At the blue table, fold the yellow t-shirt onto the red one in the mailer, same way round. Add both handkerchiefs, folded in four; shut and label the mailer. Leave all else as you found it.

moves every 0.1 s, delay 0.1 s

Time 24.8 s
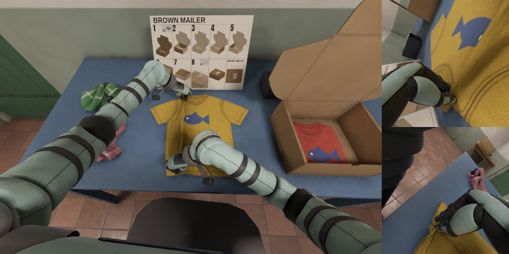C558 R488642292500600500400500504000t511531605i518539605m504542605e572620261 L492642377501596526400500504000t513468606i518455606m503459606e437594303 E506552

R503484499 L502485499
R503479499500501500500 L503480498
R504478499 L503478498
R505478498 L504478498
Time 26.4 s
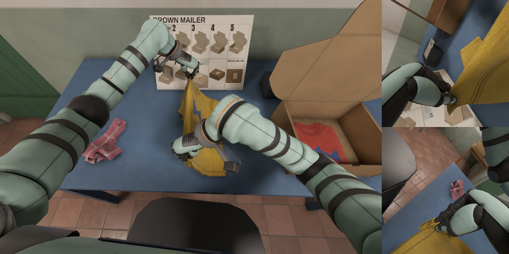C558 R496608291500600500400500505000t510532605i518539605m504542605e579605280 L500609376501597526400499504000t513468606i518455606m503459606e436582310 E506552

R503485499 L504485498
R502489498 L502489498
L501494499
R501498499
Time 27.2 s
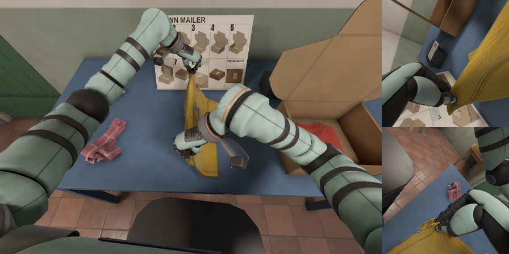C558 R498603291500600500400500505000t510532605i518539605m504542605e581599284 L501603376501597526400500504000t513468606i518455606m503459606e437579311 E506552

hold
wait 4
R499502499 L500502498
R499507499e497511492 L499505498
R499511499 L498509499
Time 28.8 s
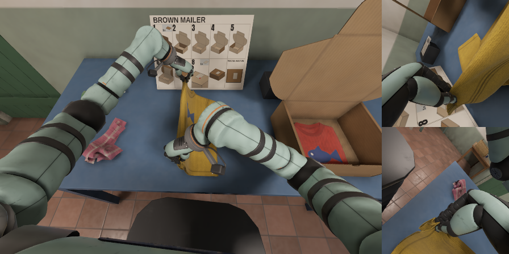C558 R490615292500600500400500505000t510532605i518539605m504542605e574608278 L493615376501597526400500503000t513468606i518455606m503459606e433585308 E506552

R486509499 L486509499
R487509499e493501501 L486509500
R487508500e497496506 L486508500
R487508500e498493508 L487508499
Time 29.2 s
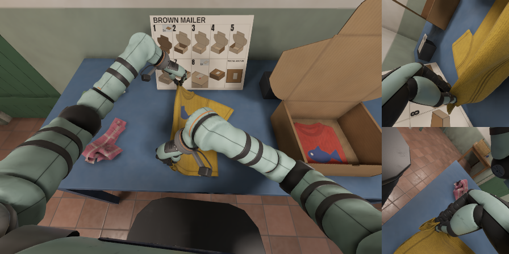C558 R484620292501600500400501505000t510532605i518539605m504542605e569610277 L487619376501597526400500503000t513468606i518455606m503459606e429587306 E506552

R487508499e498492509 L487508499
R486508499e498492509 L486508499
R486509500e496493508 L486508499
R487509500e493497504 L487509499
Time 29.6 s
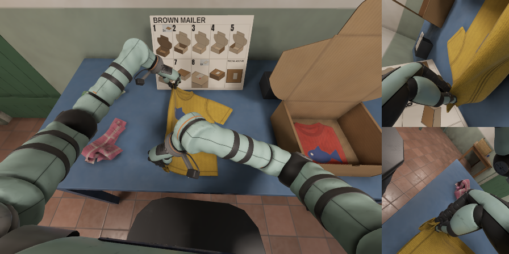C558 R477624292500600500400500505000t510532605i518539605m504542605e567607281 L481624377501597526400500503000t513468606i518455606m503459606e426590304 E506552

R487508500 L487509499
R487508499 L487508500
R487508499 L486508499
R487508500 L486508499
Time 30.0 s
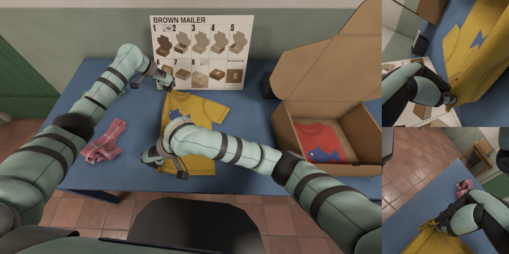C558 R471629292501600500400501504000t510532605i518539605m504542605e563606281 L474628377501597525400500504000t513468606i518455606m503459606e424591302 E506552

R487509500 L487508500
R487509499 L487508499
R487508499 L487508499
R487508499 L487508499
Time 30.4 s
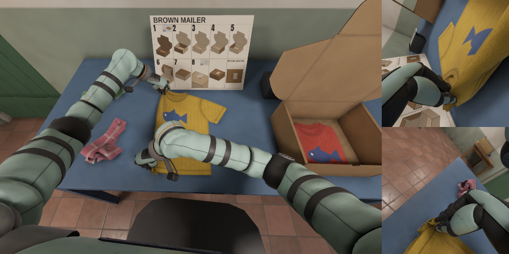C558 R465633293501600500400501504000t510532605i518539605m504542605e558607280 L468633377501597525400500504000t513468606i518455606m503459606e422592301 E506552

R487508500 L487508499
R488508500 L488508499
R489507499 L489507499
R492505499 L491505499
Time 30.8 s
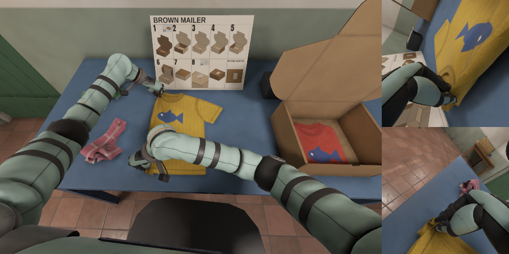C558 R459638293501600500400501504000t510532605i518539605m504542605e553608279 L462637377501597526400500504000t513468606i518455606m503459606e420593300 E506552

R495503499 L495502499
R498500499 L498500499
R500499499
hold
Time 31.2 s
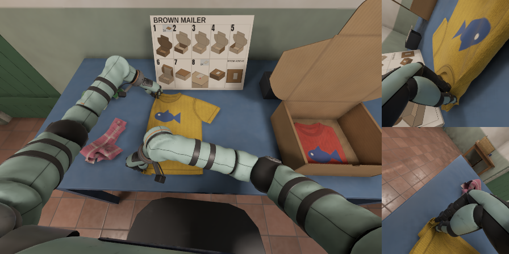C558 R457639293500600500400500504000t510532605i518539605m504542605e550608278 L460639377501597526400500503000t513468606i518455606m503459606e420594299 E506552

hold
hold
hold
hold
R502498499
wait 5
Rt507538478i496477486m500488493 Lt505460476i497527485m501513492
Rt505525488i498489494m500496497 Lt503474486i498515492m501504495
Rt503502497i500508500m499509499 Lt500497496i500496499m500491498
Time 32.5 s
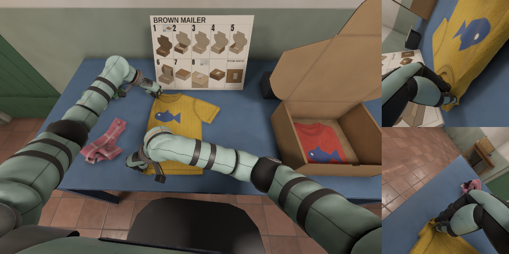C558 R457639293500600500400500504000t511532605i518539605m504542605e550608278 L460639377501597526400500503000t513468606i518455606m504459606e420594299 E506552

Rt502489500i500517502m499513500 Lt499511499i499485500m500486500
Rt503486500i499520501m499516500 Lt498514499i498484499m499484500
Rt502486500i499516499 Lt499515500i498487499
Rt500494500i499506499m500505500 Lt500507500i499496499m500495500
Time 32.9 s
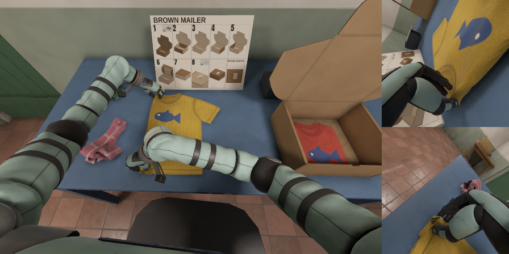C558 R457639293500600500400500504021t513523604i518556606m503557605e550608278 L460639377501597526400500503021t513477604i518442605m503444605e420594299 E506552

Rt500499500 Lt500502500
Ri500498500 Li500502500
hold
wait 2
R500492500t500495500i500505500m500504500 L500491497t500504500i500495500m500495500
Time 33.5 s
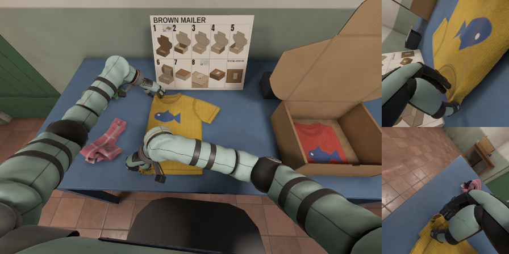C558 R457639293500600500400500504026t513520604i518559605m503559605e550608278 L460639377501597526400500503027t513481604i517441605m504441605e420594299 E506552

R500485501 L500484495
R503479501 L503479494m500496500
R507475500e504495507 L507475494
R514478499 L514477496
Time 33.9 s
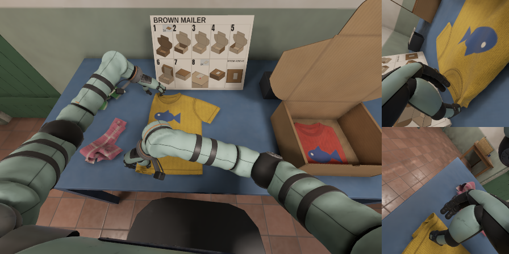C558 R458633294500600500400500505035t513515604i518563605m503563605e550606281 L461632376500597526400499503035t512484604i517437605m504436605e417593299 E506552

R521482499 L521482498
R526489499 L525489498
R528496498 L528495498
R529498497 L530497498
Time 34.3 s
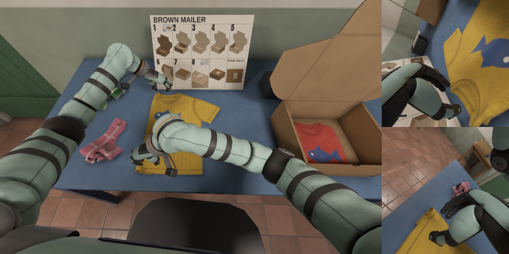C558 R467626293500600500400500505036t513515604i518564605m503563605e557605282 L470626375500597525400499503035t512484604i517436605m504436605e418591300 E506552

R530499498 L530498497
R530499498e527503493 L529498497
R529499498 L530498498
R527499497 L528499498
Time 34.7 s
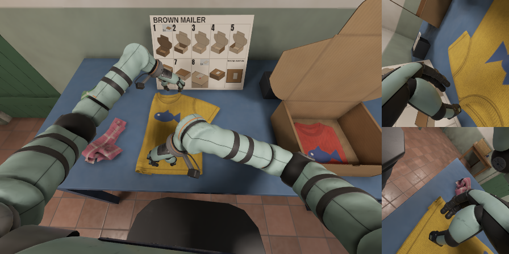C558 R480626293500600500400500505036t513515604i518564605m503563605e569606281 L483626374500597525400499503035t512484604i517436605m504436605e425592303 E506552

R525499497 L525498498
R520499498 L519498498
R513499499 L513499498
R506499499 L507498498
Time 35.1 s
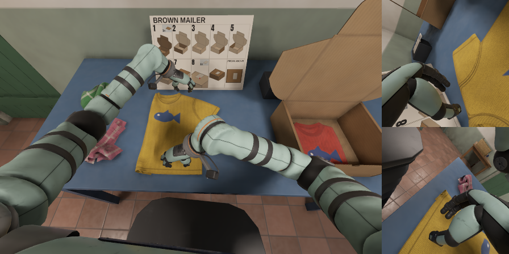C558 R489627292500600500400500505036t513515604i518564605m503563605e579606278 L492626374500597525400499503035t512484604i517436605m504436605e431591304 E506552

hold
hold
hold
hold
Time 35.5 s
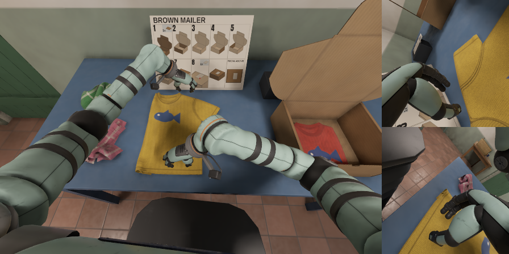C558 R490627292500600500400500505036t513515604i518564605m503563605e581606278 L494626374500597526400500503035t512484604i517436605m504436605e433591305 E506552

Re498504497
Re491514487
Re483524477
Re478526473
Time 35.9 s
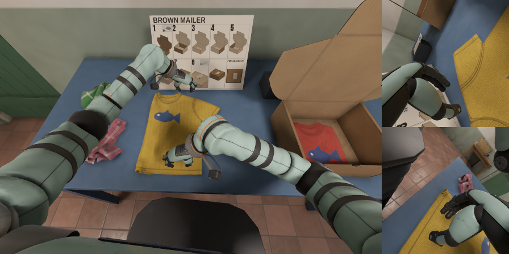C558 R490627292500600500400500505036t513515604i518564605m503563605e579609275 L494626374500597526400500503035t512484604i517436605m504436605e433591305 E506552

Re477523474
Re485513484
hold
hold
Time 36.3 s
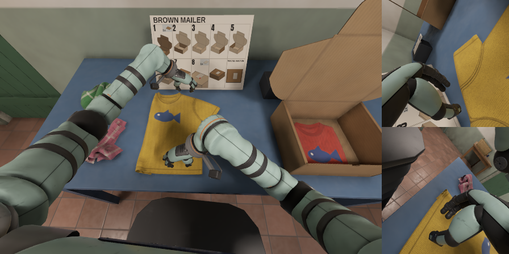C558 R490627292500600500400500505036t513515604i518564605m503563605e570618265 L494626374500597526400500503035t512484604i517436605m504436605e433591305 E506552

hold
hold
R502503500 L500503499
R503508501 L500508500
R504513501 L501512502
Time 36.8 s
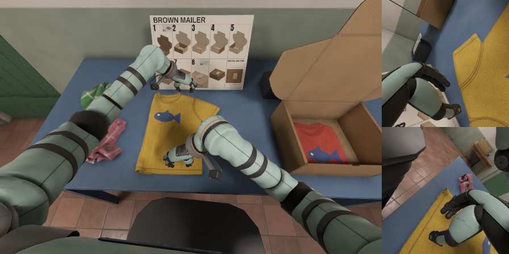C558 R491628293500600500400500505036t513515604i518564605m503563605e570618265 L493628374500597525400500503035t512484604i517436605m504436605e433591305 E506552

R505516501 L501515502
R505517501 L501517501
R504518501e500506486 L501517501
R502516500 L500516500
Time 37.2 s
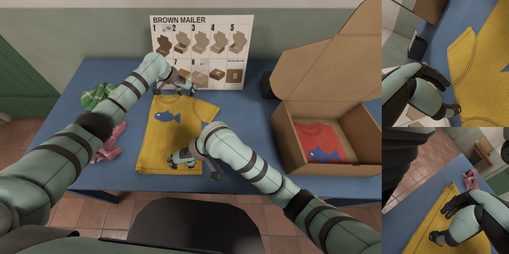C558 R493636294500600500400500505036t513515604i518564605m503563605e572620260 L494635375501597525400500504035t512484604i517436605m504436605e436593304 E506552

R501515499 L500515500
R501512499 L500511499
R501507500 L500507499
R500503499
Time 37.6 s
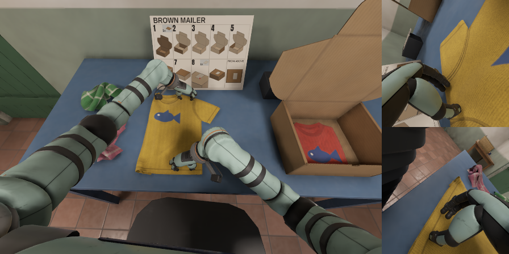C558 R493642294500600500400500505036t513515604i518564605m503563605e572622255 L494642376500597525400500504035t512484604i517436605m504436605e438594303 E506552

hold
Rm500501501 L500499498i500500501
Ri500500501
Rt500501500
Li501499500
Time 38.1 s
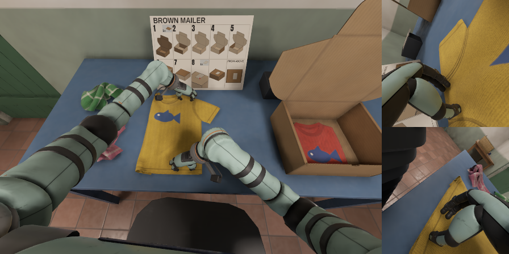C558 R493643294500600500400500505035t513515604i517563605m503563605e572623255 L494642376501597526400500503035t512485604i517437605m504436605e438594303 E506552

R500500499 L500500500i501499500
R500500499500500500500 L500501500
Ri501501500m501502501
L500501499500500500500
Rt499500501 Li500498500
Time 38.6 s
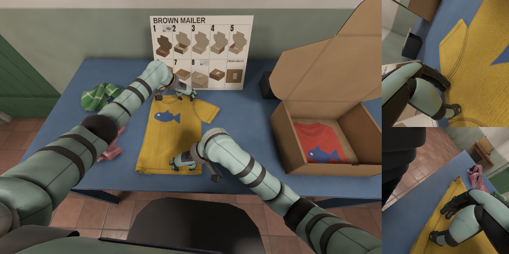C558 R493643294500600500400500505035t513515604i518563606m504563605e572623255 L494642376501597526400500503035t513485604i518437605m504436605e439594304 E506552

hold
Rm500502500
hold
Rt500504500i500499500m499500500 Li501499501m500501500
Rt500507499i499494500m499495500 Lt500496500i500504500m500505500
Rt500507499 L500501499
R500500500t500507500i500494500m500495500 Li500505500m500505500
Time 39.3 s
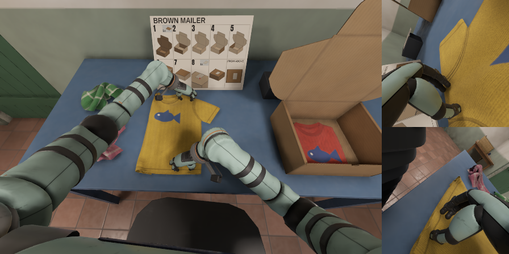C558 R493643294500600500400500505030t512518605i518561606m503562605e572623256 L494643376501597526400500504032t513483604i518438605m504439605e439594304 E506552

Rt500505500i500493500m500495500 Lt500497500m500505500
Rt500504500i500493500m500495500 L499502500t500497500i500504500m500505500
Rt500505500i500493500m500495500 Li500505500m500505500
Rt500505500i500493500m500495500 Lt500497500m500505500
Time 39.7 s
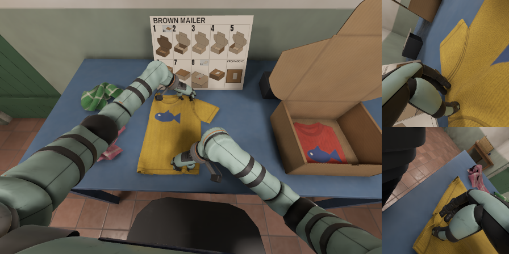C558 R493643294500600500400500505018t512524605i518554606m503555605e572623256 L494643377501597526400501503024t513480604i517441605m504445605e439594304 E506552

Rt500505499i500493499m500495500 L499501499t500497500i500505500m500505500
Rt500506499i500492499m500495500 Lt500497500i501505500m500505500
R500499499t500506499i500493499m500495500 L499502499t500496500i501505500m500505500
R500499499t500504500i500494500m500495500 Li500505500m500505500
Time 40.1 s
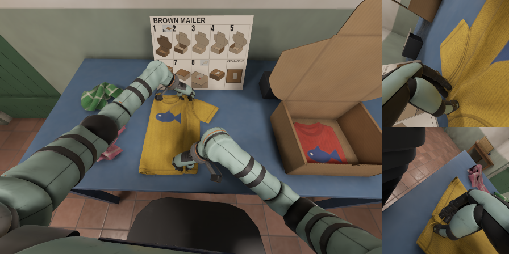C558 R493643294500600500400500505007t512529604i518547606m503549605e572622256 L494642376501597526400501503017t513477604i517445605m504451605e439594304 E506552

R500500499t500504500i500494499m500495500 Lt500496500i500506500m500505500
Rt500504500i500493498m500495500 Lt500496500i500506500m500505500
Rt500506500m500494500 Li500506500m500505500
Rt500502499m500494499 L499502499t500496500i500507499m500506499
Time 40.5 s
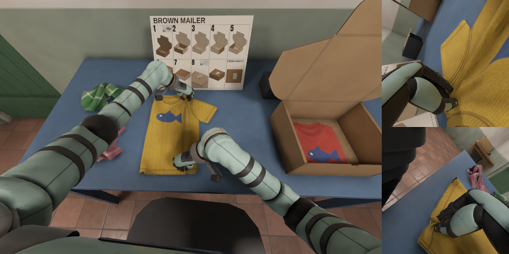C558 R493643294500600500400500505001t512530605i518543606m503545606e572623256 L494642377501597526400501503007t513473604i517450606m504456606e439594304 E506552

Ri499499500m500493499 Lt500496500i500501499
R501501500t502515495i498492497m501495497 Lt500495500
Rt503529488i498483492m501491495 L499501499t500495500m500503500
Rt506540478i497475486m502488492 Lt500494500
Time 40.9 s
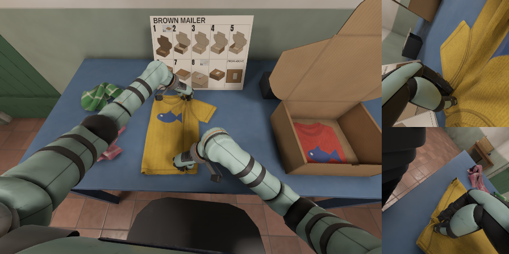C558 R493643294500600500400500505000t512530605i517543606m503542606e572622256 L494643376501597526400500503002t513470605i517452605m503460606e439594304 E506552

Rt506541476i498474485m502487492 Lt500493499i500499500
L500502499t500492500
R500500499 Lt501487496i500505499m501506497
Ri497473484m502487492 L500501499t503473487i500514494m501511493
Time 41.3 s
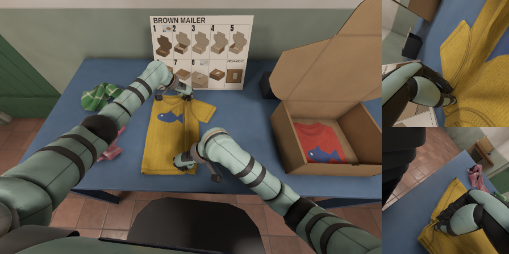C558 R493643294500600500400500505000t513532605i518543606m503542605e572622256 L494643376501597526400500503000t512468606i517452605m503460607e439594304 E506552

Lt506462476i499523488m502515490
Lt506462476i498523488
Lt505465477
Lm501505496
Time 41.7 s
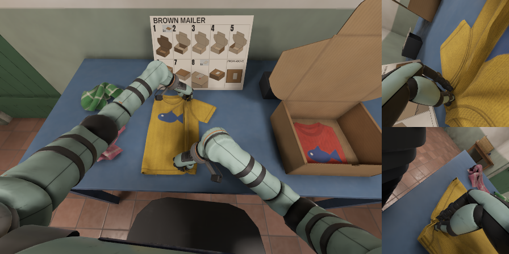C558 R493643294500600500400500505000t513532605i518543606m503541605e572622256 L494643376501597526400500503000t513463604i518453605m504469601e439594304 E506552

L500502499
hold
L500501499
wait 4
L500502499
hold
Lm500503498
hold
hold
R499497499 L499498499
R497493500 L498494500
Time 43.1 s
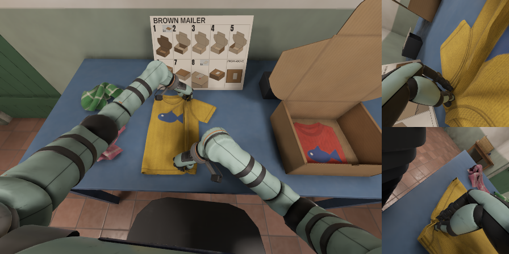C558 R493642294500600500400500505000t513532605i518543606m503541605e572622256 L494642376501597526400500503000t513463604i518452605m504470600e439594304 E506552

R494487500e500495513 L496488501500501500500
R492482499500499500500e503490522 L493482500
R490481499e499489522 L490480499
R488482499 L488481499
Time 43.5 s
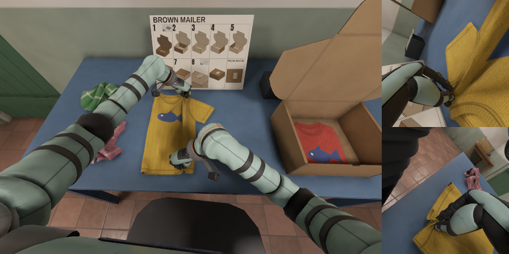C558 R490637294500600500400500504000t513532605i518543606m503541605e572620261 L491637376501597526400500504000t513463604i519452605m504470600e436593304 E506552

R487483499e493490518 L487482500
R487483499e497487522 L487483500
R487483500e498484525 L487483499
R487484500e498482525 L487483499
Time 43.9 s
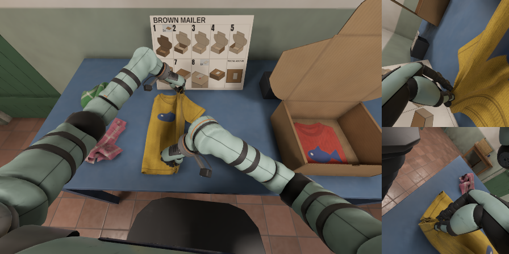C558 R485629294500600500400500504000t513532605i518543606m503541605e570615270 L486630377501597526400500504000t513463604i519452605m504470600e431591304 E506552

R487483499e494484521 L487484499
R487483499e493485518 L487483500
R487484499e493482520 L486483499
R486484499e494479521 L486484499
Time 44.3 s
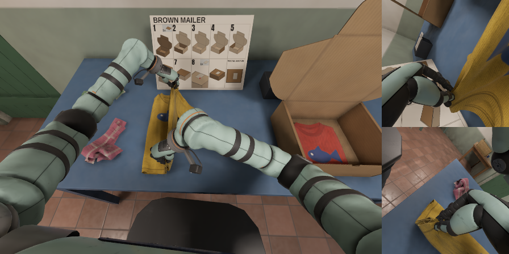C558 R479623294500600500400500504000t513532605i518543606m503541605e567608279 L480623377501597526400500504000t513463604i519452605m504470600e426589304 E506552

R486485499e493478521 L485485500
R485486500e490482516 L485486500
R484487500 L484487499
R484487499 L484487499
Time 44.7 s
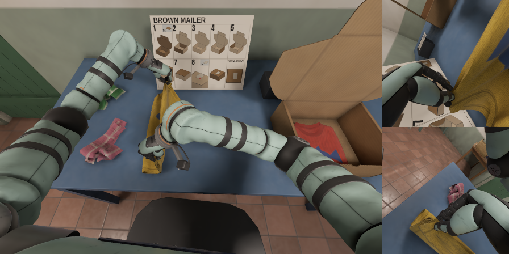C558 R472617295500600500400500504000t513532605i518543606m503541605e564599288 L473617377501597525400500504000t513463604i519452605m504470600e421587304 E506552

R484487499 L484487499
R483487499 L484487499
R484487499 L483487500
R484488499 L483487500
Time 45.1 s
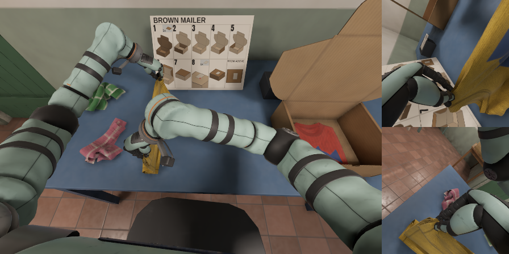C558 R464612295500600500400500504000t513532605i518543606m503541605e556594292 L465612377501597526400500504000t513463604i519452605m504470600e417584304 E506552

R484488499 L485487499
R486488499 L486488499
R489491499 L489491499
R492493499 L492493499
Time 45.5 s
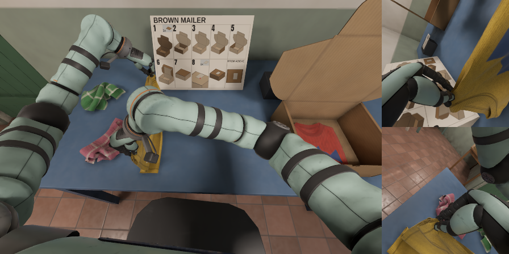C558 R457607295500600500400500504000t513532605i518543606m503541605e549590293 L458607378501597526400500504000t513463604i519452605m504470600e413582303 E506552

R497495499 L496495499
R500497499
hold
L501498499
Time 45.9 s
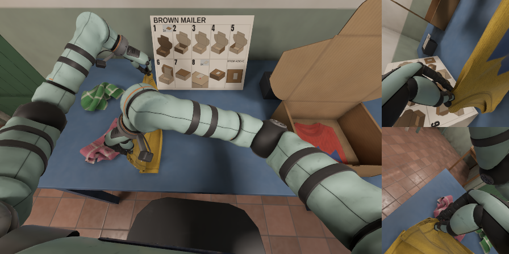C558 R455606295500600500400500504000t513532605i518543606m503541605e547588294 L456606378501597525400500504000t513462604i519452605m504470600e412581303 E506552

hold
hold
hold
Re495511492
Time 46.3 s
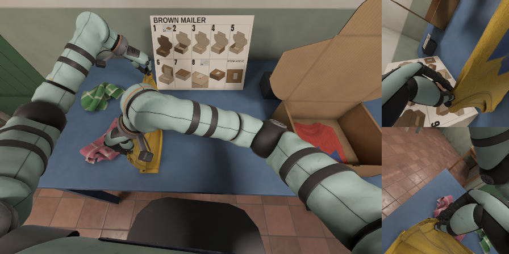C558 R455606295500600500400500504000t513532605i518543606m503541605e547588294 L456606378501597525400500504000t513463604i519452605m504470600e412581303 E506552

Re487524482
R500499498e482529475
Re479528471
Re479523471
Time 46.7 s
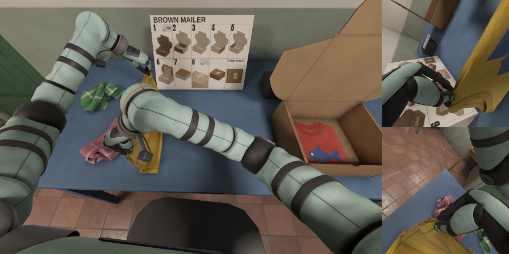C558 R455606295500600499400500504000t513532605i518543606m503541605e542596287 L456606378501597525400500504000t513463604i519452605m504470600e412581303 E506552

Re486513481
hold
hold
hold
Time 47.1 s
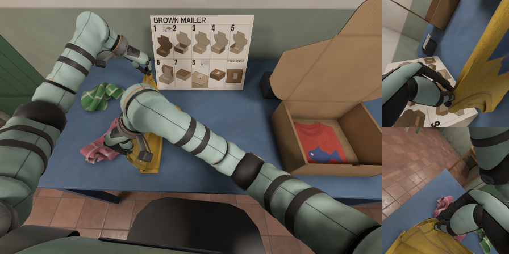C558 R455606295500600500400500504000t513532605i518543606m503541605e536603279 L456606378501597525400500504000t513462604i519452605m504470600e412581303 E506552

R501503499 L501502499
R502507499e507501502 L501506499
R505510498e513500506 L504509498
R508511499e518500508 L508511498
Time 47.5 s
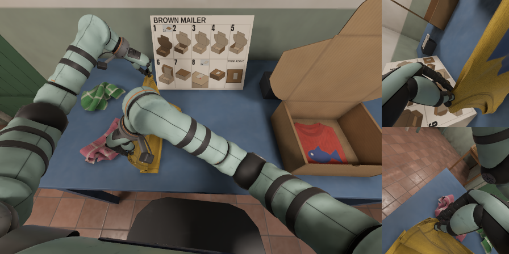C558 R456609295500600500400500504000t513532605i518543606m503541605e537603279 L457609378501597525400500504000t513463604i519452605m504470600e412581303 E506552

R512510499e521499509 L512511499
R514510499e522498509 L514510499
R515509498e523497508 L514509498
R515509498e523497508 L514509498
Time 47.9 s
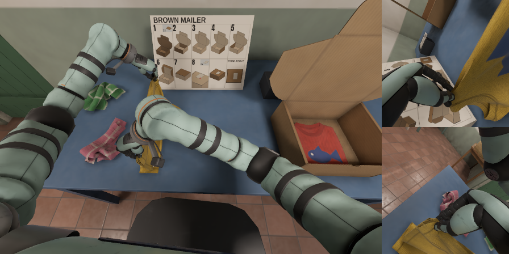C558 R460614295500600500400500504000t513532605i518543606m503541605e546603283 L461614378501597525400500504000t513462604i519452605m504470600e415584303 E506552

R514509498e522496508 L515508498
R514510498e522495507 L515509498
R515509499e521495506 L515509498
R516509499e519500501 L514509498
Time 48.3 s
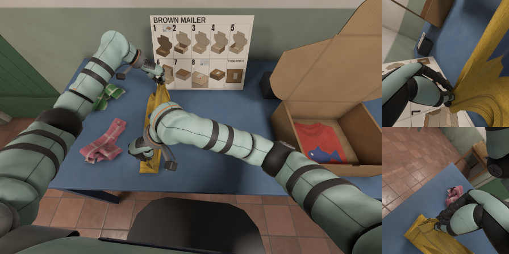C558 R467619295500600500400500504000t513532605i518543606m503541605e556601286 L468619377501597525400500504000t513462604i519452605m504470600e418587303 E506552

R515509498 L515508498
R514509498 L515508498
R515509499 L515509498
R515509499 L514509499
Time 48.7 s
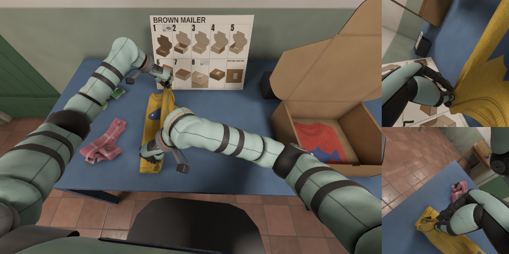C558 R473623294500600500400500504000t513532605i518543606m503541605e563602285 L474624377501597525400500504000t513462604i519452605m504470600e422589303 E506552

R514509498 L515509499
R515510499 L515509498
R515510499 L514509498
R514509498 L514508498
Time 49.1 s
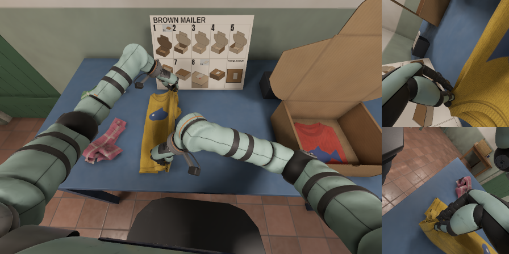C558 R479628294500600500400500504000t513532605i518543606m503541605e570605282 L480629377501597525400500504000t513462604i519452605m504470600e427591303 E506552

R514509498 L515508498
R514510498 L514509498
R514510499 L514509498
R514509499 L514509499
